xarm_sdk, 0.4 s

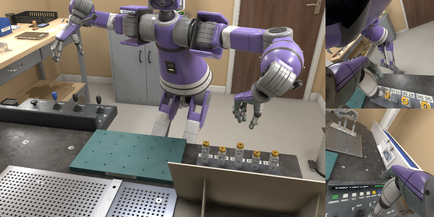R 351 -332 272, 0 0 -100, 95 -30 0, 96, tips 15 -12 123, 21 106 124, 4 106 125, -13 107 122. L 386 463 190, -1 0 -100, 58 82 0, 29, tips 15 -26 124, 23 -70 125, 6 -71 124, -10 -40 66. Camera 1225 640 695, -76 -44 -48, -50 87 -1
right.set_servo_cartesian([350.6, -332.5, 272.2, 179.8, -0.1, 72.7])
right.set_gripper_position(850)
right.move_thumb(15.0, -12.0, 123.1)
right.move_index(21.1, 105.6, 124.2)
right.move_middle(4.0, 106.3, 125.3)
right.move_ring(-12.5, 106.7, 121.6)
left.set_servo_cartesian([385.6, 462.9, 189.6, 180.0, -0.4, 144.8])
left.set_gripper_position(260)
left.move_thumb(15.4, -25.9, 123.6)
left.move_index(23.4, -69.8, 125.0)
left.move_middle(6.1, -70.6, 124.5)
left.move_ring(-10.3, -40.3, 65.6)

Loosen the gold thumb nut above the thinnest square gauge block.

right.set_servo_cartesian([350.4, -332.4, 272.3, 179.8, -0.1, 72.7])
left.set_servo_cartesian([397.1, 444.4, 170.1, 180.0, 0.1, 172.3])
left.set_gripper_position(131)
left.move_thumb(15.7, -31.3, 122.6)
left.move_index(22.8, -65.7, 124.5)
left.move_middle(6.1, -66.6, 124.0)
left.move_ring(-10.2, -40.3, 65.3)
